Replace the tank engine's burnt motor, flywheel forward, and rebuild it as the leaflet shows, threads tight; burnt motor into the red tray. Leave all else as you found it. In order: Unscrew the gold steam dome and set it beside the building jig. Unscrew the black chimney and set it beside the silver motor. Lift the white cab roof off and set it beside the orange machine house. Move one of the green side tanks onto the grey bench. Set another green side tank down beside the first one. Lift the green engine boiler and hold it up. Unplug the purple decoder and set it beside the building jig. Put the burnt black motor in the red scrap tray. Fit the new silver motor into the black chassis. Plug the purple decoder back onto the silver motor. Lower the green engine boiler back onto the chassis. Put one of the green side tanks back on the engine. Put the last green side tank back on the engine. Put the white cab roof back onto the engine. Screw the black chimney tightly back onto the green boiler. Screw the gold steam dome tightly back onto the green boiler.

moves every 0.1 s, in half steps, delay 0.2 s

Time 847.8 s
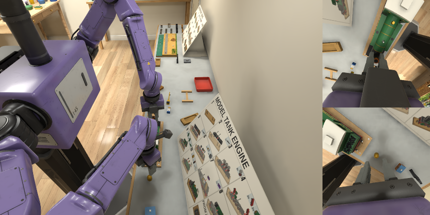C543 R483656333499600500569500428036e445587260 L486654392499600500404499473016e459533435

L502498501500348500500e460490440
L502498501502350501500e467494449
L502498501502350501500e478496467
L502498501502350501500e488498481
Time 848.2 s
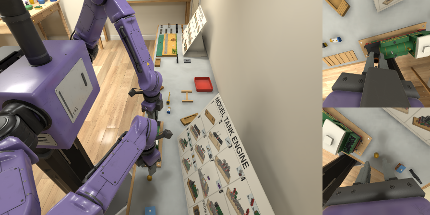C543 R483656333499600500569500428036e445587260 L486654392500600499462499408016e451530424

L500498500500348500500e493498492
L500498500501374498500e497498498
L500498500501422498500
hold
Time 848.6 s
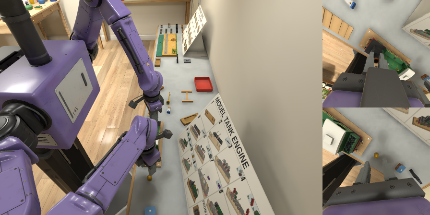C543 R483656333500600500569500428036e445587260 L487654392499600500548500412016e449529419

hold
hold
hold
R499498502500522500540e502504501 L500498500500538500515
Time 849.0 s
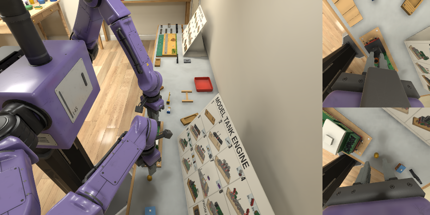C543 R483656333500600500569500428036e445587260 L486654392500600500574500433016e449529419

R500498504500546500500 L500498500500576500510
R501496510500582500500 L498498499500616500500
R501494514498608499500 L499502502500636500500
R502494517498628499500e515480513 L499502502500648500500
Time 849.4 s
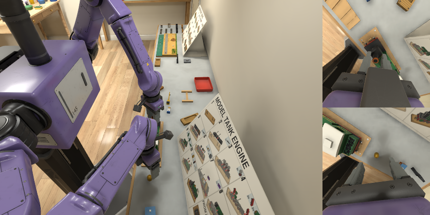C543 R483656333499600500561500421076e445587260 L487654392500600500561500421031e450529421

R502494517498636499500 L499502502500650500500
R500494516500640500500 L500500500500652500500
R500492516500640500500e514470515 L500498500500652500500e547530575
R500492516500642500500e513470514 L500500500500652500500
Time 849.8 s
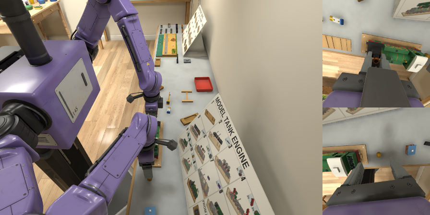C543 R483655336500600500497500400076e448584262 L486654392500600500483500401026e456531431

R502494517500640500500e513472514 L500500500500650500500
R502494517498638499500e513470517 L500502500500650500500
R501494514498630499500e512470519 L500500500500650500500
R500496512500606500500 L500500500500652500500
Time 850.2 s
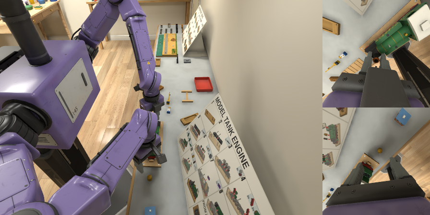C543 R483654338500600500424500435076e450579264 L486654392500600500412500452026e464537444

R500496509500578500500 L500500500500652500500
R500498504500546500500 L500500500500652500500
R499498502 L500500500500652500500e525556549
L500500500498652499500
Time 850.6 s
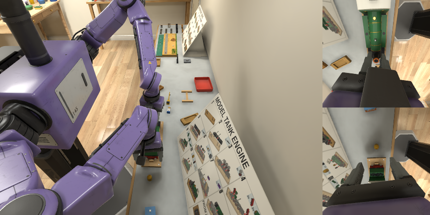C543 R484653341500600500400500495076e452574267 L486654392500600500408500538026e470546455

L500500500498652499500
L499500502498650499500e514554536
L498500499500650500500
L500500500500652500500
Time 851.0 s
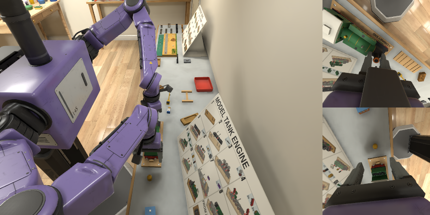C543 R484653341500600500400500505076e452573268 L487654392500600500472500596026e473555462

L500500500500652500500e510552527
L500500500500652500500
L500500500499644502500
L500500500500602500500
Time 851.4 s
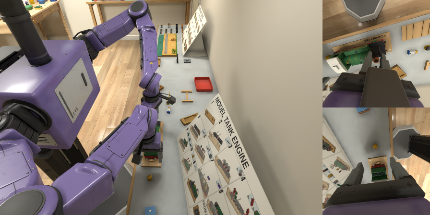C543 R484653341500600500400500505076e452573267 L487654392500600501558499582026e476564467

L500500500500554500500
hold
hold
hold
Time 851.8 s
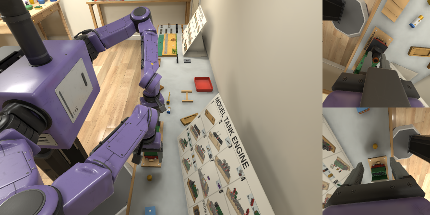C543 R484653341500600499400500505076e452573267 L487654392500600501596500529026e476569469

L500500500500462500474e500496500
L500500500500422500500
L500500500500384500500
L500500500500364500500e493460484
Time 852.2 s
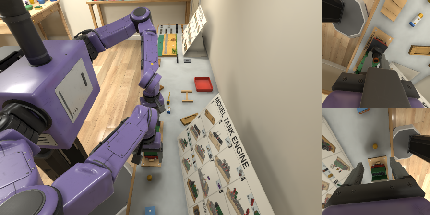C543 R484653341500600499400500505076e452573268 L486654392500600501595500532017e476569469

L500500500500354500500
L500500500500348500500
L500500500500348500500e488448472
L500500500500348500500
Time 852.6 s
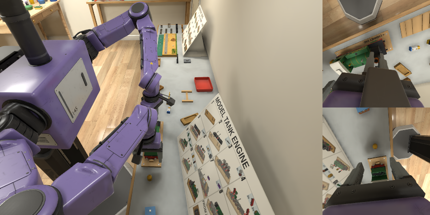C543 R483653341500600499400500505076e452573268 L486654392500600500539500592016e475561466

L500500500502348501500e485450466
L500500500502348501500
L500500500502348501500e479446456
L500500500502348501500
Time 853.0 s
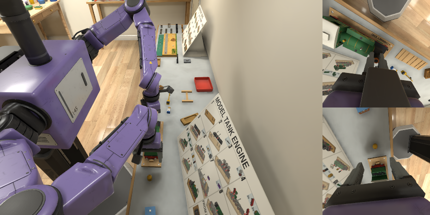C543 R483653341500600499400500505076e452573268 L486654391500600500463500593016e473554462

L500500500502348501500e473446446
L500500500502348501500
L500500500502348501500e467448437
L500500500502348501500
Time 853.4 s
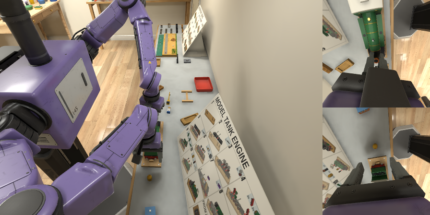C543 R483653341500600499400500505076e452573268 L486654392500600499402500518016e468543451

L502500501502348501500e461456432
L502500501503348499500
L502500501503348499500e457466430
L502498501501348498500
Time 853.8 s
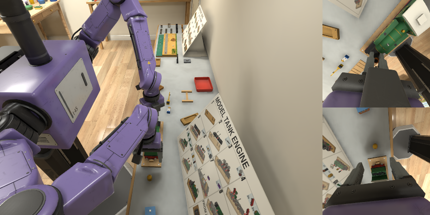C543 R483653341500600499400500505076e452573268 L486654392499600500425499434016e461535440

L502498501501348498500
L502498501501348498500
L500498500500348500500
L500498500500358500500e464490442
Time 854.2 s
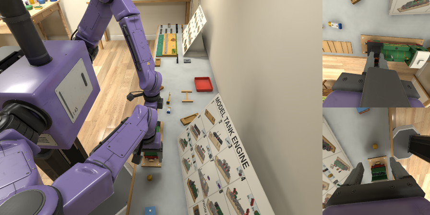C543 R484653341500600499400500505076e452573268 L486654392500600500494500400016e456531431

L502498501500398500500
hold
hold
hold
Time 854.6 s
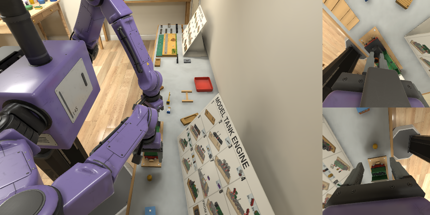C543 R484653341500600499400500505076e452573268 L486654392500600500572500431016e449529421

hold
L500498500501538498514
L500498500501578498510
L500500500500616500500
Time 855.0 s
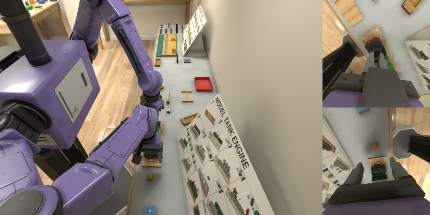C543 R484653341500600500400500505076e452573268 L486654392500600500574500433016e449529420

L500502500500636500500
L500502500500648500500e543518566
L500500500500652500500
R500500500 L500500500500652500500
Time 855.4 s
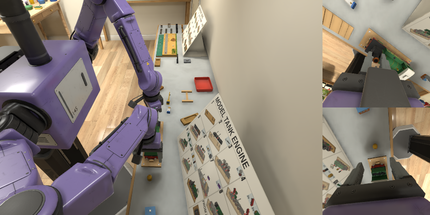C543 R483653341500600500400500505076e452573268 L486654392500600500528500404026e453530426

L500500500500650500500e543532573
L499500502500650500500
L499500502500652500500
L500500500500652500500e539546568
